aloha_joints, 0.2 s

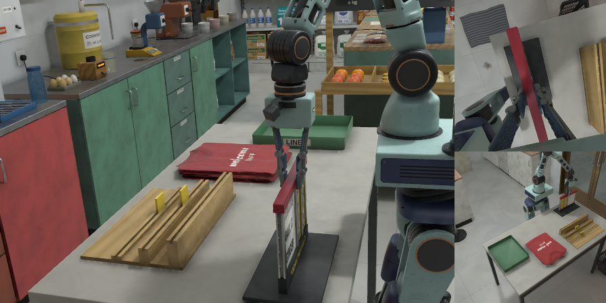R joints -3 12 45 132 -14 39 150, 270 241 1041, 1 1 -100, 100 -1 1, 21. Torso joints 447. Base. Camera 51 1332 1498, 30 -90 -33, -95 -29 -7
[-0.055, 0.213, 0.793, 2.308, -0.248, 0.681, 2.610, 0.15, 0.447, 0.000, 0.000, 0.000]

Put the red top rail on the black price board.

[-0.061, 0.220, 0.788, 2.309, -0.257, 0.675, 2.618, 0.26, 0.447, 0.000, 0.000, 0.000]
